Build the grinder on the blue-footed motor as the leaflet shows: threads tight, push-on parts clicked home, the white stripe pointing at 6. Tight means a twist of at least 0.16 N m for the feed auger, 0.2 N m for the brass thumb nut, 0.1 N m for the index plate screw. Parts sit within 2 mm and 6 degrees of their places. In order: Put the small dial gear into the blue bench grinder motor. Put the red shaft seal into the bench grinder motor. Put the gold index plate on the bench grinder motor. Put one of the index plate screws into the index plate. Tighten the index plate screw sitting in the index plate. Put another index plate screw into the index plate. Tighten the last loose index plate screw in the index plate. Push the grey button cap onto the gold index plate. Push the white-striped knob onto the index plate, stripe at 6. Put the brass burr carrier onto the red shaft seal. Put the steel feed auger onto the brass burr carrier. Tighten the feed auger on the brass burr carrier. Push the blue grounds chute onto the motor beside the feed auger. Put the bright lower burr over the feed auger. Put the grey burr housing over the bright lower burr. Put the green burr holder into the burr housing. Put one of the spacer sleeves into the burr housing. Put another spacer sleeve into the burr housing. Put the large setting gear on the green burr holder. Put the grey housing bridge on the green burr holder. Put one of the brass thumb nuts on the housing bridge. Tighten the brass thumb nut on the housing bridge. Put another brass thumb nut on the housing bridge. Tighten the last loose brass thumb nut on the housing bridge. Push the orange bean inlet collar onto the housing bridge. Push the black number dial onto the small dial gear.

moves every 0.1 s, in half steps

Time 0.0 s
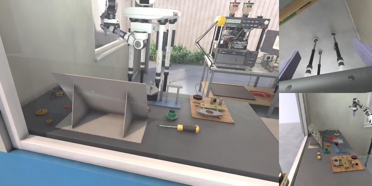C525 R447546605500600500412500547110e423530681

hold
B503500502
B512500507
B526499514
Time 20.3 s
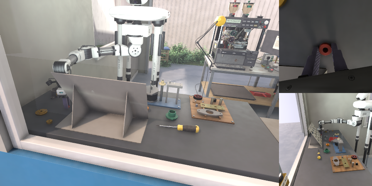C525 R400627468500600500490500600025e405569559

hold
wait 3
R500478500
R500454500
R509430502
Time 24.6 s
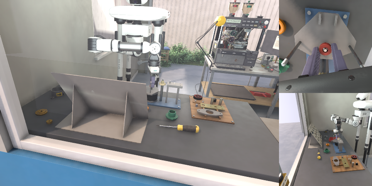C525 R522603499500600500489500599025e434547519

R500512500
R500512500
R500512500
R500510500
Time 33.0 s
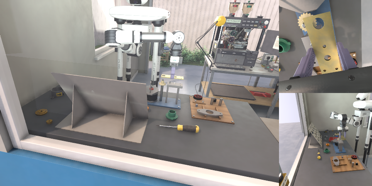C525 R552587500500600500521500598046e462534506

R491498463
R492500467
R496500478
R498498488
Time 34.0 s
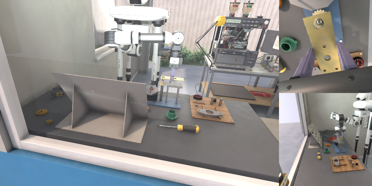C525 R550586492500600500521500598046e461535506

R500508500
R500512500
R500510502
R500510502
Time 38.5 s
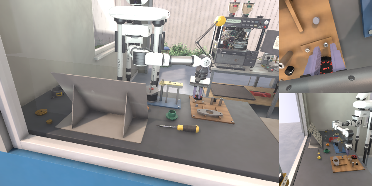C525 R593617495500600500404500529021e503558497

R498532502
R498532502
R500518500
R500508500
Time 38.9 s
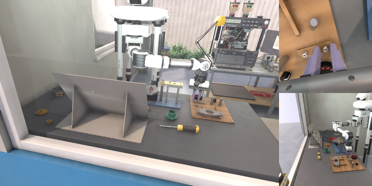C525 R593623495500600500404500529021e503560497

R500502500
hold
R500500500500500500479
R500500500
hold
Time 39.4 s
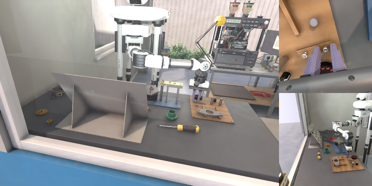C525 R593623495500600500404500529021e503560497

hold
hold
hold
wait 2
R500478500
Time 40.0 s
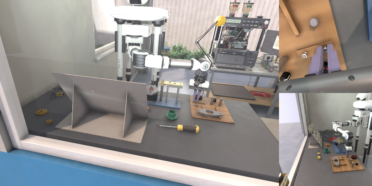C525 R593623495500600500404500529010e503560497

R500454500
R500420500
R498398500500496500500
R487388498500482500500
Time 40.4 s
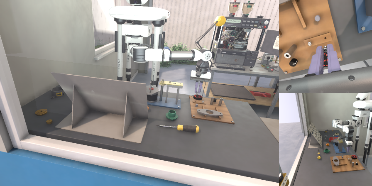C525 R593605495500600500404500527010e502553497

R475396499500462500500
R461418497500438500500e465476500
R449442498500422502500
R442464497500412502500
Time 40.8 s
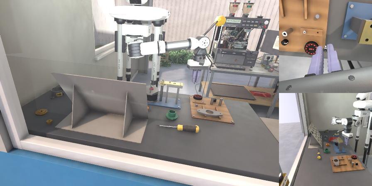C525 R584590494500600500402500482010e496547498

R440476497500408502500e442480503
R440484497500406500500e440478505
R440486497500406500500
R442490497500410500500
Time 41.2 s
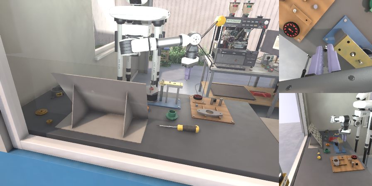C525 R572586494501600500434500425010e484544498

R449492498500418502500
R461500497500438502500
R473508499500458502500
R485514499500478500500
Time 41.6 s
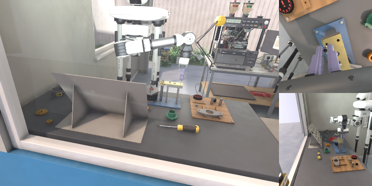C525 R565587493500600500468500405010e477547499

R494512499500490500500
hold
hold
hold
R500502500
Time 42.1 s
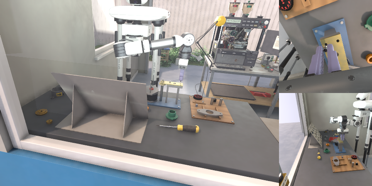C525 R564588493500600500470500405010e476548499

R500508500
R500512498
R498512498
R498512500
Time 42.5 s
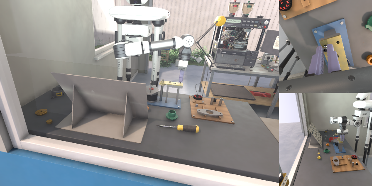C525 R564590493500600500470500405010e475549499

R500512500
R500512500
R500510500
R500506500
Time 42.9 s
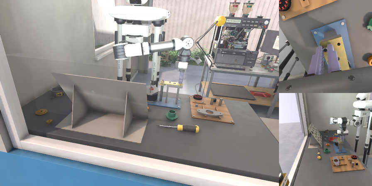C525 R564592493500600500470500405010e475551499

hold
R500502500
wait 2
R500502500500548500500
R500502500500598500500
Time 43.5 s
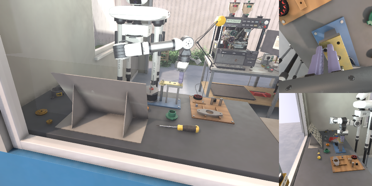C525 R564592493500600500451500413010e475550499

R500502500500624500500
R500502500500624500500
R500502500500624500500
R500502500500624500500
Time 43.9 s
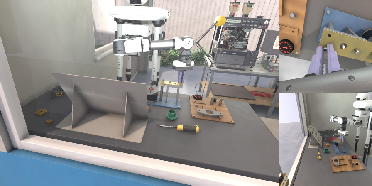C525 R564592493500600500402500482010e474545500

R500502500502624500500
R502502500502624500500
R502502500500626500500
R502502500500626500500
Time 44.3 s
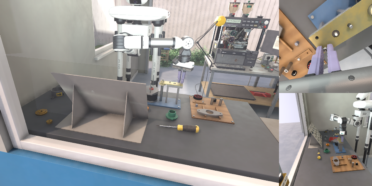C525 R564593493500600500424500565010e474539501

R502502500500624500500
R502500500500624500500
R502500500500624500500e500492502
R502500500500624500500e500500500
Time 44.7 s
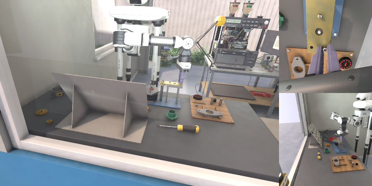C525 R564593493500600500501500600010e474534503

R502500500500624500500e500496502
R502500500500626500500e500506498
R502500498500626500500
R500500498500624500500e500500500
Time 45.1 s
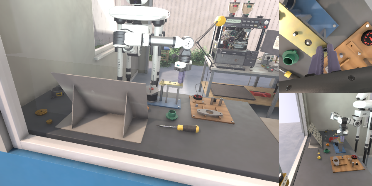C525 R564593493500600500578500563010e474534503

R500500498500624500500e498502500
R500500498500624500500
R500500500500626500500e500504498
R500500500498626500500
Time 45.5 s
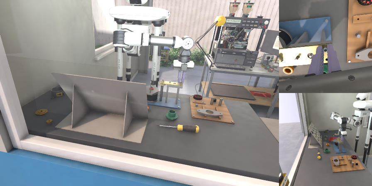C525 R564593493500600500598500480010e474534503

R500500500500624500500e499510496
R500500500500624500500e500506498
R500500500500624500500
R500500500500616500500
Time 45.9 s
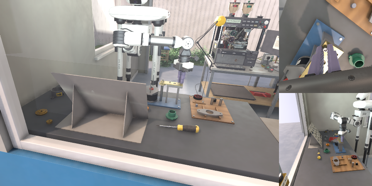C525 R564593493500600500548500412010e474534503

R500500500500576500500
R500500500500532500500
hold
hold
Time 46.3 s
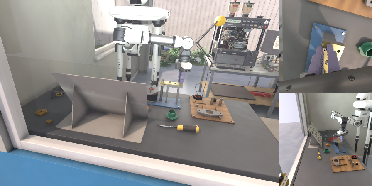C525 R564593493500600500526500403010e474530504

R500500500500488500510
R500500500500470500506
R500500500500434500500
R500500500500400500500e500534488
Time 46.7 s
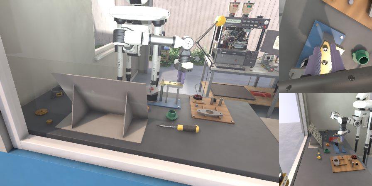C525 R564593493500600500555500417020e474532503

R500500500500382500500
R500500498500378500500
R500500500500376500500
R502500500500376500500
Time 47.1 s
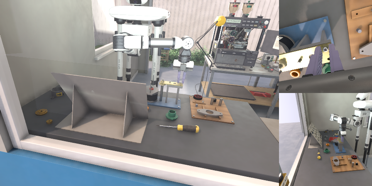C525 R564593493500600500599500488016e474539501

R502500500498378500500e506532491
R500500500500378500500
R500500500500376500500
R500502500500376500500
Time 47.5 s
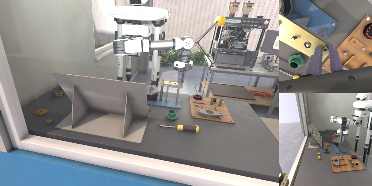C525 R564592493500600500573500568016e475545500

R500500500500378498500
R500500502500378500500
R500500500500378500500e502500500
R500500500500376500500
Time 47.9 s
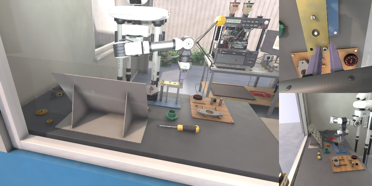C525 R564593493500600500496500600016e475548499

R498500500500376500500
R500500500500378500500
R500500500500378500500e498490502
R500500500500376500500e496484503
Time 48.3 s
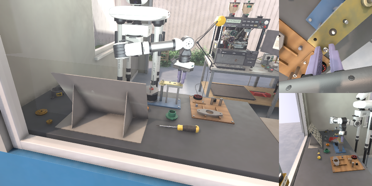C525 R564593493500600500421500562016e475549499

R500500500500376500500
R500500500500378498500
R500502500500378500500e500494502
R500500500500376500500e499482504
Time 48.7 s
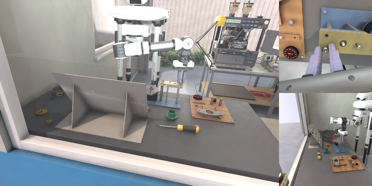C525 R564593493500600500400500491016e475549499

R500498500500376500500
R500500500500378500485
R500502500500378500500
R500500500500384500500
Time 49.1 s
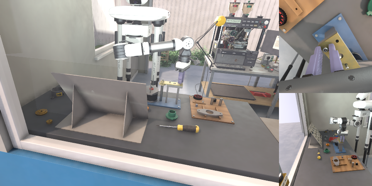C525 R564593493500600500452500412016e475550499

R500500500500424500500
hold
hold
hold
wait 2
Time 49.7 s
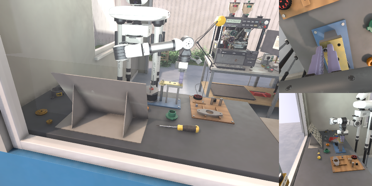C525 R564592493500600500473500404010e476552498

R500500500500548500500
R500500500500598500500
R500500500500624500500
R500500500500624500500
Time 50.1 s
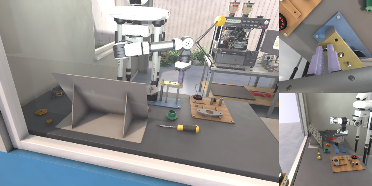C525 R564592493500600500427500432010e475549499

R500500500500624500500
R500500500500626500500
R500500500500626500500
R500500500500626500500e499480504
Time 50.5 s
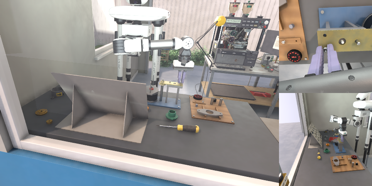C525 R564593493500600500401500513010e474543500

R500500500500624500500
R500500500500624500500
R500500500500626500500
R500500500500626500500
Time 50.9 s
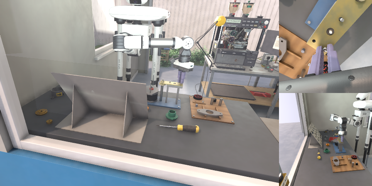C525 R564593493500600500447500585010e474538501

R502500500500626500500
R502500500500624500500e501482506
R500500500500624500500e498500500
R500500500500624498500
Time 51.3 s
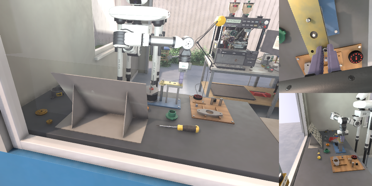C525 R564593493499600500532500595010e474535503

R500500500500626498500e498504498
R502500500500626500500
R502500500502626500500e502500500
R502500500500626500500e500502500
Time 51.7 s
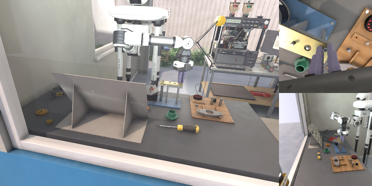C525 R564593493500600500594500535010e474534503

R500500500500626500500
R500500500500624500500e500504498
R500500500500624500500e500504498
R500500500500626500500
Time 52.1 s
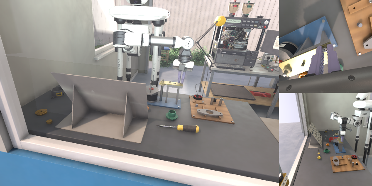C525 R564593493500600500592500460010e474534503

R502500500500626500500
R500500500500618500500
R500500500500576500500
hold
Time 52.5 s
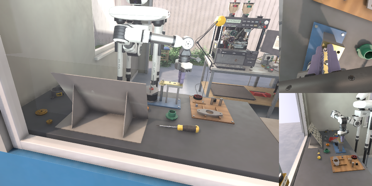C525 R564593493500600500529500404010e475528505

R500500500500506500500
hold
hold
R500500500500488500510
